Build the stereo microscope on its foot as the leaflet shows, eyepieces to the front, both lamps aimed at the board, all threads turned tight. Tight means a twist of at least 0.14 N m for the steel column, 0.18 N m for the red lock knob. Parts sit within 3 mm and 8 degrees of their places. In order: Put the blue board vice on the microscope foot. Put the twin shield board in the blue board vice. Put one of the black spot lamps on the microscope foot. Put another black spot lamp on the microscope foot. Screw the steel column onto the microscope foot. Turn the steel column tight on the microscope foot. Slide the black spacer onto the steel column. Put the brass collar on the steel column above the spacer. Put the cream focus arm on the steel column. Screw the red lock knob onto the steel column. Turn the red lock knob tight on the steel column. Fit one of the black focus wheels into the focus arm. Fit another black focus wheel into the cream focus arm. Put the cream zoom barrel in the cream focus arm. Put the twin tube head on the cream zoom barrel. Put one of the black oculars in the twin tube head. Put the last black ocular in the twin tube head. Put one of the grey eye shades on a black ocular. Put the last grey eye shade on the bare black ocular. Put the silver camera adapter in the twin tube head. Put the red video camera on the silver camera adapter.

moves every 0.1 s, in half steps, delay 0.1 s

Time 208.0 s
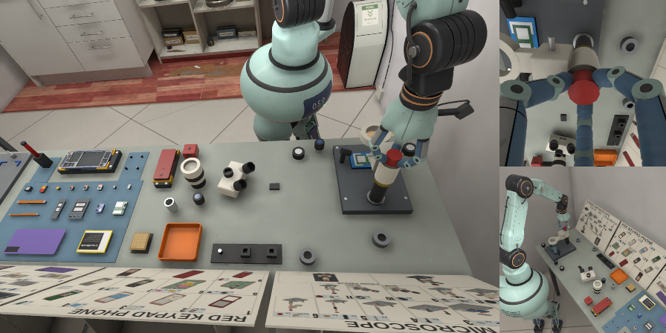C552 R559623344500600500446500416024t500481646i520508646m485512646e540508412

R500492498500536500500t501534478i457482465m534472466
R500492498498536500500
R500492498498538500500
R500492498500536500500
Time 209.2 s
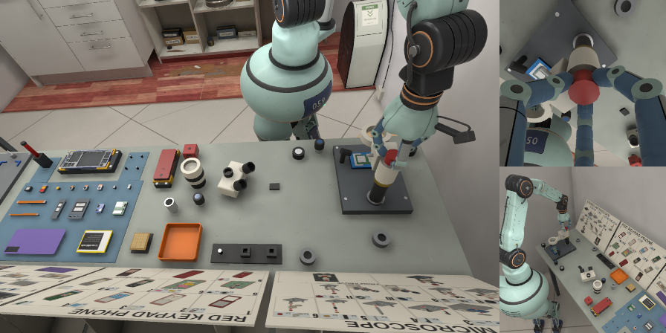C552 R560623344500600500402500480024t500481646i520508646m485512646e540508412

R498492498500536500500
R498492498500538500500t501534478i455486464m532468466
R498492498500540500500t501534478i454486464
R498492498500538500500t501534478m531468466
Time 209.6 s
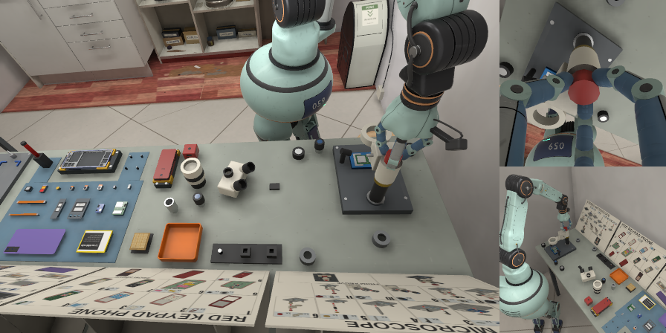C552 R560623344500600501400500505024t500481646i520508646m485512646e540508412

R498492498498536500500t502534478
R498492498498524500500t502534478m531467466
R496492498500512500500t502534478i454487464
Rt502534478
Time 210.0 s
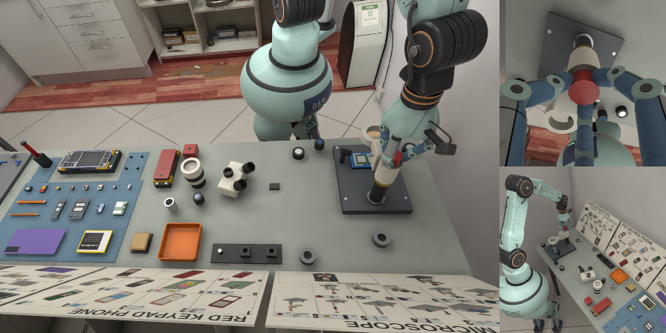C552 R560623344500600500404500526024t500481646i520508646m485512646e540508412

Rt502534478
R496492498500506500500t502534478m531466465
R498492498500518500500t502534478
R498492498500530500500t502534478i453488463m530466465
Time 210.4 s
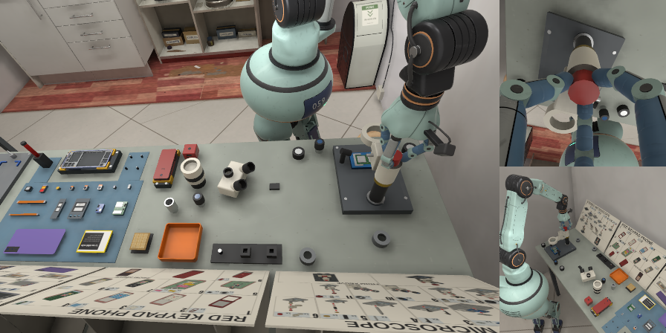C552 R560623344500600500404500529024t500481646i520508646m485512646e540508412

R496492498500536500500t502534478m530465465
R496492498500536500500t502534478
R496492500498524500500t502534478
Rt502534478
